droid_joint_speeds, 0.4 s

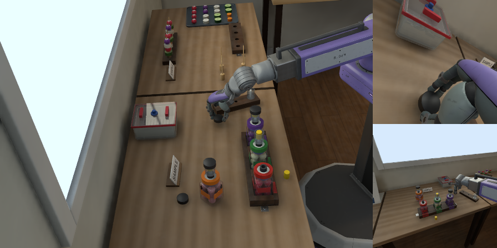R joints 7 83 53 -30 -59 56, 656 -137 37, 0 1 -100, 61 -79 -1, 32, tips 15 20 122, 24 66 123, 6 66 122, -8 29 69, -16 30 59. Torso joints 684. Base. Camera 1130 1054 1071, -21 -74 -64, -93 34 -9

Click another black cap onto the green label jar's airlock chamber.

[-0.29, 0.26, 0.043, 0.00, -0.42, 0.16, 0.82, 0.000, 0.011, -0.003, 0.000, -0.005, -0.001, 0.001, -0.005, 0.001, 0.000, 0.001, -0.005, 0.000, 0.002, -0.005, 0.000, 0.000, 0.000, 0.000]
